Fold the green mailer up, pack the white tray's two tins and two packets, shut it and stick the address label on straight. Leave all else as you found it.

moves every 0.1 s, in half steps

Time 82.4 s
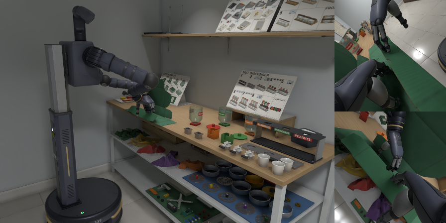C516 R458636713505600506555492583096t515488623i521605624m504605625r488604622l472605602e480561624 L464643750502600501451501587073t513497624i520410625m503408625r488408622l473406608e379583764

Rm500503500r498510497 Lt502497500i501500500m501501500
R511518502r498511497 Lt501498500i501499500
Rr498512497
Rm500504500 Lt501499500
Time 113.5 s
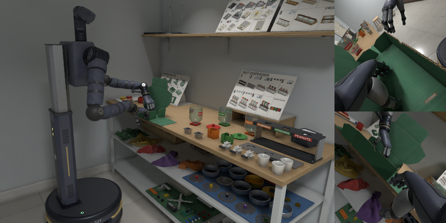C516 R462642685521592532549462578071t515504624i521590625m504591625r487591622l473586610e408598580 L465644750502600500451501587075t515499624i521410625m504409625r488408622l473406608e379583764

R553546443526510483500t501512500i500493500m500499500
R551546446526510483500t500503500i500497500m500497500
R548546452526512483500t500508500i500496500r500499500
R535546472526512480500t500496500i500501500m500495500l499502499
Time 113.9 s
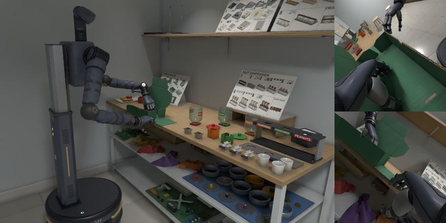C516 R473651674536581547549441564060t515512624i521585625m504588625r488587622l474585610e402596577 L465644750502600500451501587075t515499624i521410625m504409625r488408622l473406608e379583764

R521548496524510479500
R514550511524510479500
R513552517524512479500t500498500l500502499
R515550521523512481500
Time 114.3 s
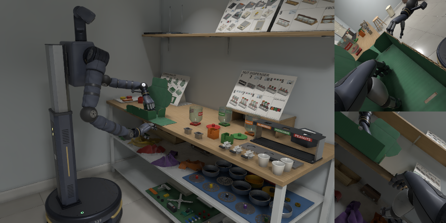C516 R476662676552564557542423547063t515508624i521586625m504586625r488587622l474583611e396603590 L464644750502600500451501587075t515499624i521410625m504409625r488408622l473406608e379583764

R519544523521510480500
R527530525516506484500l499504499
R529512525513502489500
R521484515506498494500
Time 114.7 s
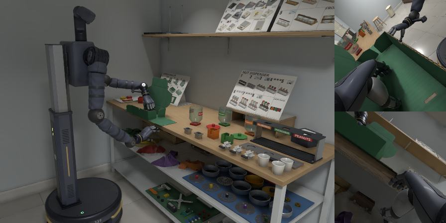C516 R482665681560550563535413536064t515507625i521586625m504586625r488587622l474584611e402609605 L465644750501600500451501587075t515499624i521410625m504409625r488408622l473406608e379583764

R509462505501496498500
R503452499499496502500
R506452501499496502500
R516458512499496502500m500501500
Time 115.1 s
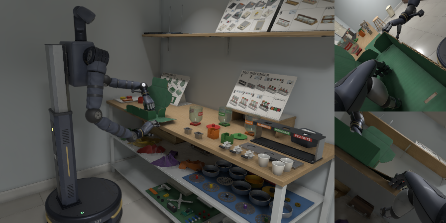C516 R482655682558550564534414537063t515507625i521586625m504585625r488585621l474584611e401607599 L464644750502600500451501587075t515499624i521410625m504409625r488408622l473406608e379583764

R526464523496494502500
R533464531495494504500
R539462535495496504500m500511502r499510501
R536472533m500516503r499516502
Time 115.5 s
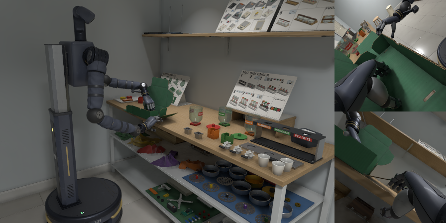C516 R488648686555554564535416541062t515507625i521585625m504584625r487585621l474584611e404606597 L465644750502600500451501587075t515499624i520409625m504409625r488408622l473406608e379583764

R516496516497496501500i500502500m500510501 L495520504
Ri500501500m500507500r500501500 L492520502
hold
Rm500503500r500499500
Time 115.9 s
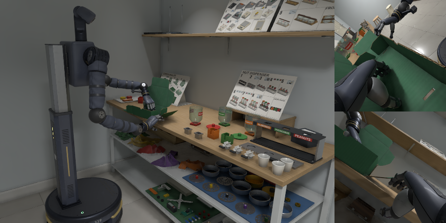C516 R488648687554554565534416542066t515507625i521586625m504590626r487587621l474584611e406606597 L465644751502600501451500587075t515499624i521408625m503409625r488408622l473406608e379583764

Rm500501500l499503499
R502502501 L495522501
R506502501499502502500m500500499 L495526501
R513504501m500499499l500502499 L495530501
R515504502496500502500
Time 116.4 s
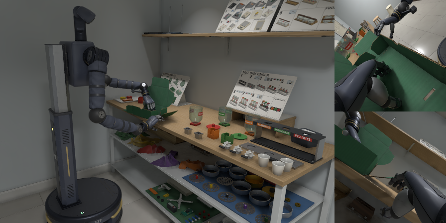C516 R489648687554554564535416541065t515507624i521586625m504588625r487587621l474583611e406606597 L465644751502600501451500587075t516499624i521409625m504410625r488408622l473406608e379583764

R514502504497498505500m500499500
R509486508499492513500l499504499 L492530502
R502470513499486525500
R497460517496482530500
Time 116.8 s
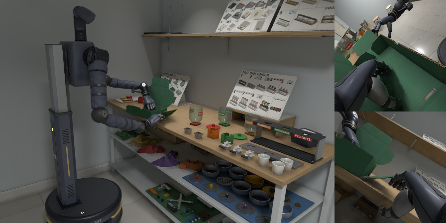C516 R490645688544560566541420544064t515507624i521585626m504587625r487587621l474583611e412604592 L465644750502600501451501587075t516500624i521409625m504410625r488408622l473406608e379583764

R495458520494480529500
R496458523492480528500m500499500
R495458525489480526500
R493460524481482519500
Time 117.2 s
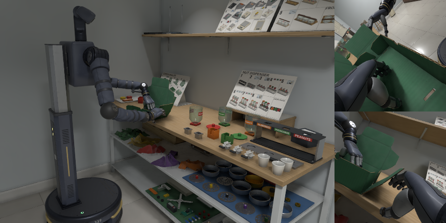C516 R487636693520571568549433556064t515507624i521586626m504586625r487587621l474584611e429594582 L465644750502600500451501587075t516500624i521409625m504410625r488408622l473406608e379583764

R493464524472482511500i501502500
R491464523470482508500
R492466521469482505500
R494472517471478501500
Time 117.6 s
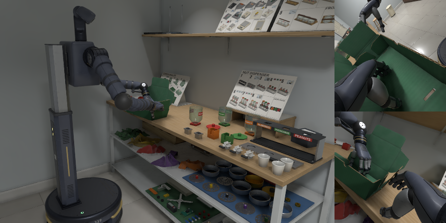C516 R484628696507585552544450575064t515507624i521586626m504586625r487587621l474584611e450580579 L465644750502600500451501587075t516500624i521409625m504410625r488408622l473406608e379583764

R500478512472478500500
R505482508472478500500i500501499
R505482508471476501500
R505480508472476500500
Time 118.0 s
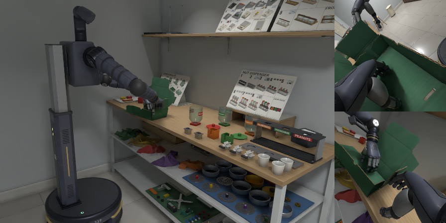C516 R484624697500594534530468590064t515507624i521586625m504586625r487587621l474584611e468562584 L465644750502600500451501587075t516500624i521409625m504410625r488408622l473406608e379583764

R504482509474476501500
R507488511479472499500
R513492513486468496500
R516494512489466496500i500500501
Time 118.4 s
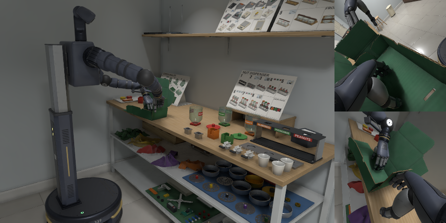C516 R485621698497598518510482598064t515507624i521587625m504586625r487587621l474584611e476551592 L465644750502600500451501587075t516500624i521409625m504410625r488408622l473406608e379583764

R517494515490466497500
R517496515490466497500
R515496514491466495500
R515496514491466495500i501501500
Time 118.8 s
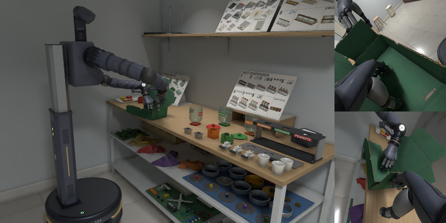C516 R488619700497599510484490598064t515507624i521586626m504586625r487587621l474584611e479551599 L465644750502600500451501587075t516500624i521409625m504410625r488408622l473406608e379583764

R517494515490466497500e513498540
R517494515490466497500e514496543
R514496515491468495500m500501500l499503499
R505492526493478496500i499500500
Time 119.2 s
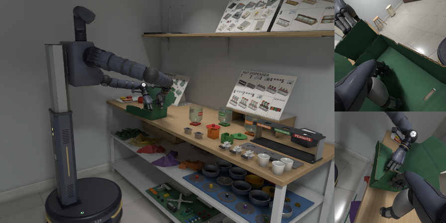C516 R491618702498600504461496592064t515507624i522587626m504586625r487587621l474584611e482551608 L465644750502600500451501587075t516500624i521409625m504410625r488408622l473406608e379583764

R499486541496488500500
R495484548498492499500l499505499
R493488547498494499500
R491494546498490499500
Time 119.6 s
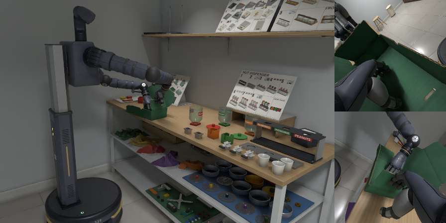C516 R490614711500600501452499588064t515507624i521587626m504585625r487587621l473587610e483550617 L465644750502600500451501587075t516500624i521409625m504410625r488408622l473406608e379583764

R489502545498484499500l499503499
R487516541498478499500m500503501
R486530536500474500500
R487540529499474502500m500501500l500501500e492518551
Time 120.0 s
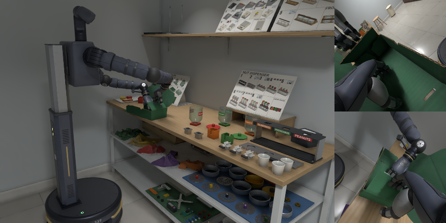C516 R486617719500600501439500579063t515507624i521583626m504587626r487587621l473587610e483553628 L465644750502600500451501587075t516500624i521409625m504410625r488408622l473406608e379583764

R490546524499478502500i501504500e491516546
R494548517500488500500i501504499
R499552509i501504499
R504552500i500503499
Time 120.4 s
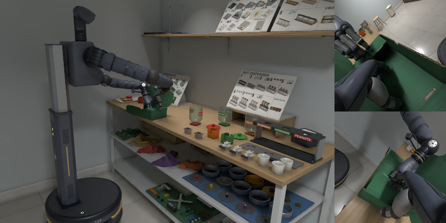C516 R484626722500600501431499572064t515507624i522587625m504586625r487587621l472589609e481557636 L465644750502600501451501587075t516500624i521409625m504410625r488408622l473406608e379583764

R509548496i500500501
R509534496i499499501
hold
R503504502498500499500i500499500
